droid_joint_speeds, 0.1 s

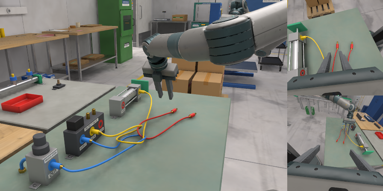R joints 38 37 -23 134 -87 85 -18, 442 -70 1148, 1 80 -60, 100 1 3, 128. L joints 62 64 -75 100 -79 63 -56, 573 312 954, 5 -50 -86, -100 -10 0, 34. Torso joints 814. Camera 132 1232 1310, 48 -81 -33, -86 -51 0

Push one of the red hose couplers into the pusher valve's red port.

[0.00, 0.00, 0.00, 0.01, 0.00, 0.00, 0.00, 0.00, -0.03, -0.15, -0.04, -0.16, 0.08, 0.11, -0.28, 0.73, 0.000]
